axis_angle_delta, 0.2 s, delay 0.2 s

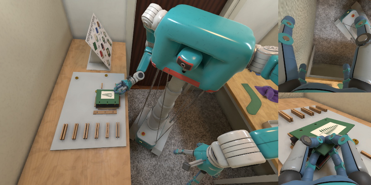R 279 -334 68, 94 -31 -12, -32 -74 -59, 2, tips 0 -7 122, 8 0 120, 0 9 120, -8 0 122. L 518 180 298, 0 0 -100, 0 -100 0, 126, tips 0 73 123, 73 0 123, 0 -73 123, -73 0 123. Base. Camera 714 -18 793, -57 -20 -79, -48 87 13

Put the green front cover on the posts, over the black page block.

right position: 0.6 0.4 -0.7; rotation: -0.46 0.88 -0.09 2.5; gripper: 0.0; thumb: -0.1 1.8 -1.3; index: -2.1 -0.4 -1.6; middle: -0.4 -2.0 -1.5; ring: 2.7 -0.4 -2.3
left position: 0.0 -0.1 0.0
base: 0.0 0.0 0.0
